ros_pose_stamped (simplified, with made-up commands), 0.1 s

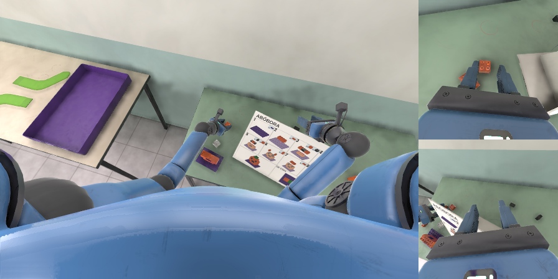R 448 -399 298, 76 6 -65, 8 -100 0, 46. L 559 -92 64, 51 -54 -67, -73 -68 0, 43. Base. Camera 90 0 891, 41 0 -91, 0 -100 0
right_pose: {position: {x: 0.4480, y: -0.3988, z: 0.2982}, orientation: {x: -0.907, y: -0.037, z: -0.420, w: 0.018}}
right_gripper: {position: 0.0463}
left_pose: {position: {x: 0.5586, y: -0.0921, z: 0.0641}, orientation: {x: 0.837, y: -0.363, z: 0.375, w: 0.162}}
left_gripper: {position: 0.0428}
base: {forward: 0.0000, left: 0.0000, turn_left: 0.000}

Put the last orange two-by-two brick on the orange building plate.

right_pose: {position: {x: 0.4479, y: -0.3987, z: 0.2982}, orientation: {x: -0.907, y: -0.037, z: -0.420, w: 0.018}}
left_pose: {position: {x: 0.5694, y: -0.0979, z: 0.0629}, orientation: {x: 0.848, y: -0.328, z: 0.389, w: 0.148}}
base: {forward: 0.0000, left: -0.0001, turn_left: 0.000}
